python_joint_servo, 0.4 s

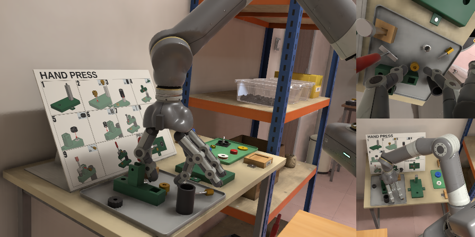R joints 17 38 37 106 -43 57 -151, 568 106 55, -5 1 -100, -98 19 5, 38, tips 0 -32 176, 30 125 157, 0 30 178, -30 125 157. Torso joints 705. Camera 508 816 343, 6 -98 -21, -99 -8 9
arm.servo_j([0.305, 0.663, 0.642, 1.843, -0.752, 0.998, -2.635])
arm.gripper.move(0.038)
arm.move_thumb(0.000, -0.032, 0.176)
arm.move_index(0.030, 0.125, 0.157)
arm.move_middle(0.000, 0.030, 0.178)
arm.move_ring(-0.030, 0.125, 0.157)
torso.move(0.705)

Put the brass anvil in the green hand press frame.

arm.servo_j([0.297, 0.693, 0.628, 1.852, -0.761, 0.945, -2.602])
arm.move_ring(-0.030, 0.124, 0.157)
